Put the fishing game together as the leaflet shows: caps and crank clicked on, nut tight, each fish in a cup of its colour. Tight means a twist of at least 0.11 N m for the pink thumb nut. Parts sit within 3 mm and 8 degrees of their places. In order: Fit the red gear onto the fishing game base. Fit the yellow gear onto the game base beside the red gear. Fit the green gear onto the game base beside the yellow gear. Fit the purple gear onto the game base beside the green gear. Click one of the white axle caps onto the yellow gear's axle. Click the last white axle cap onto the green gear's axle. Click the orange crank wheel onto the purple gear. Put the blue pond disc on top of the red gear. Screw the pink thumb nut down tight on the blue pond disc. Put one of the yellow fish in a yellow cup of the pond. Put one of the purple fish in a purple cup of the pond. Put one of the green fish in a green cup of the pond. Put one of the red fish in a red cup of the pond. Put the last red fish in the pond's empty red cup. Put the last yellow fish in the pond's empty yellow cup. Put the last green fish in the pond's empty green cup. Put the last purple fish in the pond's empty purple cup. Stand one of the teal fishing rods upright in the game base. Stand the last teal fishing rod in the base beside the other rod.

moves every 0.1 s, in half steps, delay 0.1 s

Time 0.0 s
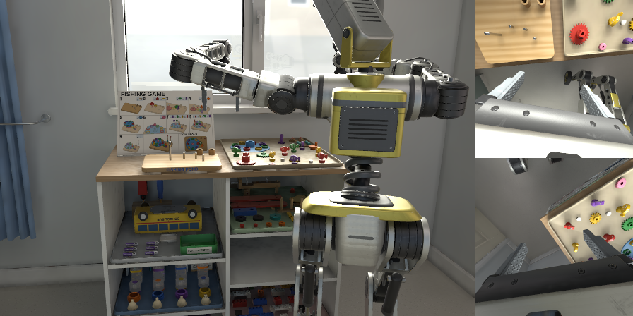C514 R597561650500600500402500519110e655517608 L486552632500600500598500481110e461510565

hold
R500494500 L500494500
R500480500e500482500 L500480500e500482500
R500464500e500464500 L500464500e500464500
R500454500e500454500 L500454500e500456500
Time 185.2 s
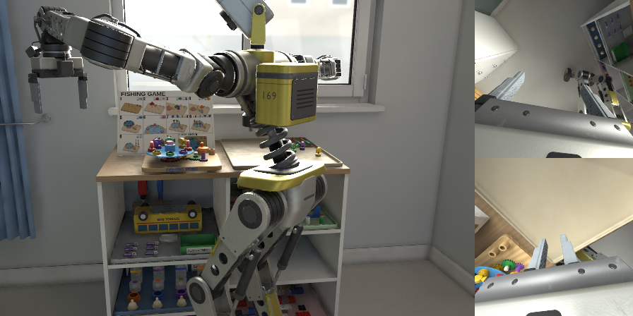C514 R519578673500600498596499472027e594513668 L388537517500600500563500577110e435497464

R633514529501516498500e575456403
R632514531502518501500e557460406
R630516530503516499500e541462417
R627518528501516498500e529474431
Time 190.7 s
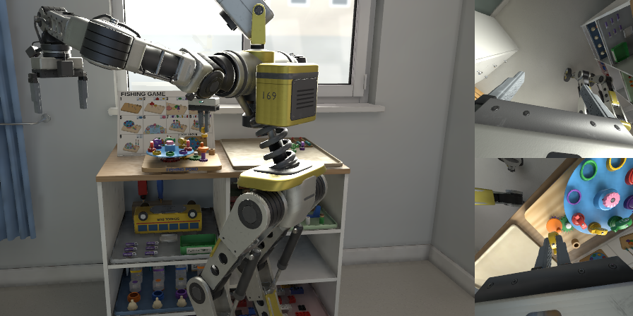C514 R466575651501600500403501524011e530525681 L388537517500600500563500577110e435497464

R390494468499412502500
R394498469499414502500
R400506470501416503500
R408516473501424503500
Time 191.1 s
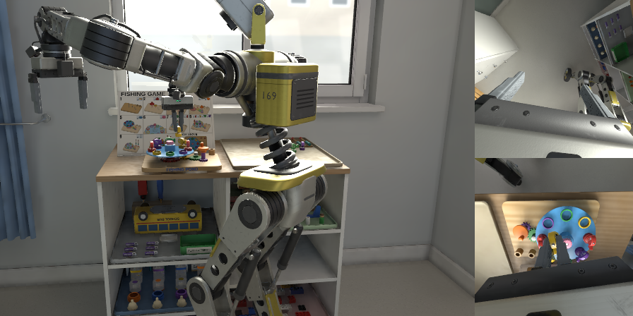C514 R442573644501600500409501458011e507524672 L388537517500600500563500577110e435497464

R420528478499434502500
R449544487499458502500
R479554496501482503500
R494544501
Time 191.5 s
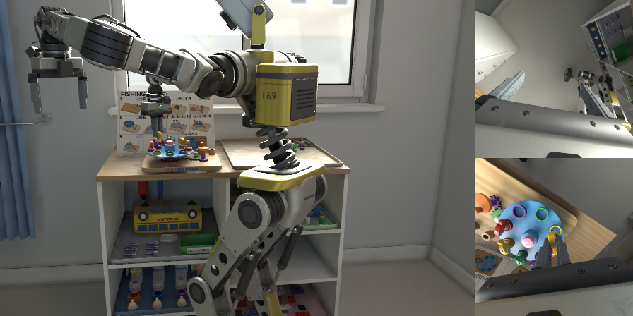C514 R425579639501600499438500421011e494524660 L388537517500600500563500577110e435497464

R499528502
hold
R501504503
hold
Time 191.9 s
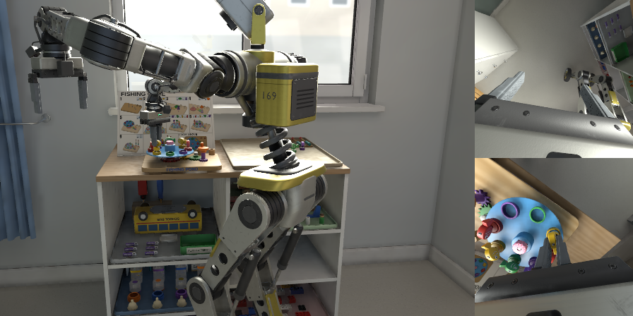C514 R424586639500600500440500420011e493528660 L388537517500600500563500577110e435497464

hold
R501502498500498500500
hold
R502504501501498498500
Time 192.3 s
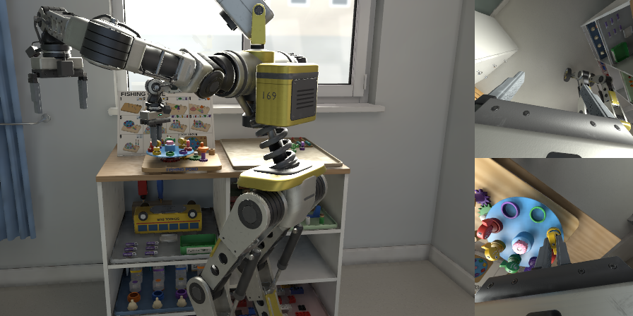C514 R424586639500600500440500420011e494528660 L388537517500600500563500577110e435497464

R502508501
R500514500
R498516499
R500514500
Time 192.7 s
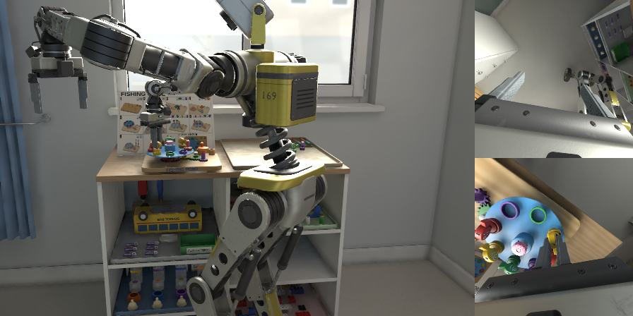C514 R424588639500600500441500419011e493528659 L388537517500600500563500577110e435497464

R500508500
hold
hold
hold
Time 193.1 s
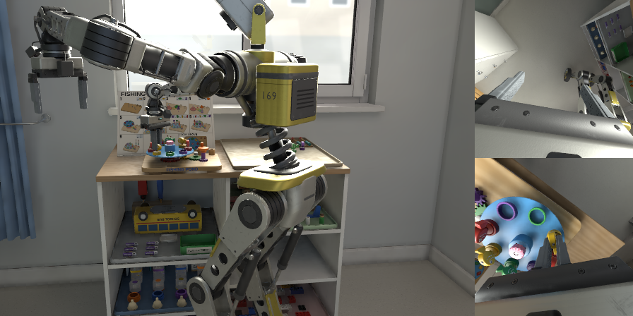C514 R424590639500600500441501419011e493529659 L388537517500600500563500577110e435497464

R500500500500500500516
hold
hold
hold
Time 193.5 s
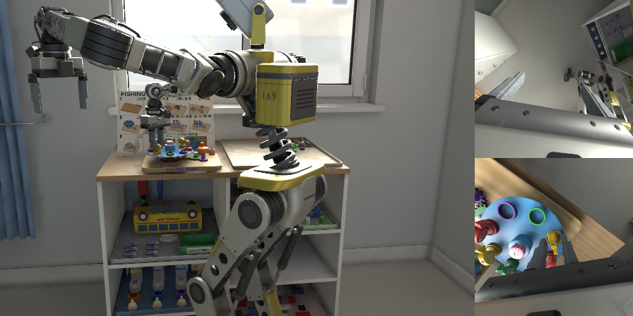C514 R425590639500600500441501419027e493529659 L388537517500600500563500577110e435497464

R500492500
R500480500
R503458502500506500500
R511434505500514500500
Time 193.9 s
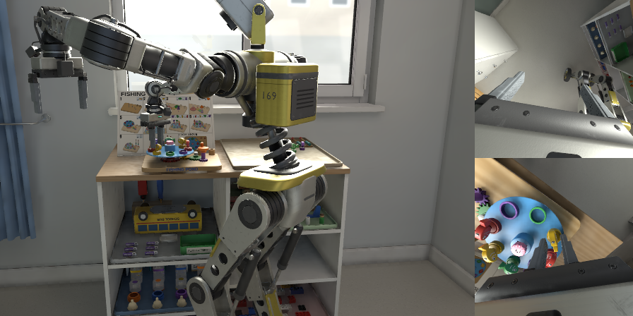C514 R425587639500600500441500419027e493528659 L388537517500600500563500577110e435497464

R533432516500536500500
R562450529500566500500
R581472540500588500500
R587486543500596500500
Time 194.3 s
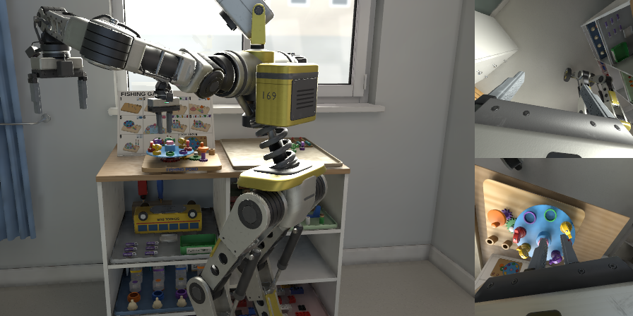C514 R434574644500600501416500446027e500523666 L388537517500600500563500577110e435497464

R588496541498596499500
R588500541498596499500
R588502541500598500500
R588504541500598500500
